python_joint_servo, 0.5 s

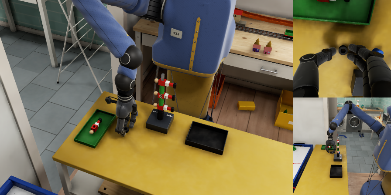R joints 125 22 -126 106 -62 25 -10, 745 -92 23, -1 -2 -100, -100 1 1, 33, tips 0 -28 177, 15 27 178, -15 26 178. Torso joints 504. Camera 1595 313 1042, -70 -26 -67, -36 93 2
arm.servo_j([2.188, 0.385, -2.205, 1.852, -1.083, 0.441, -0.174])
arm.gripper.move(0.033)
arm.move_thumb(0.000, -0.028, 0.177)
arm.move_index(0.015, 0.027, 0.178)
arm.move_middle(-0.015, 0.026, 0.178)
torso.move(0.504)

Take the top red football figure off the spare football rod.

arm.servo_j([2.251, 0.383, -2.194, 1.842, -1.109, 0.511, -0.188])
arm.move_thumb(0.000, -0.029, 0.177)
arm.move_index(0.015, 0.028, 0.178)
arm.move_middle(-0.015, 0.027, 0.178)
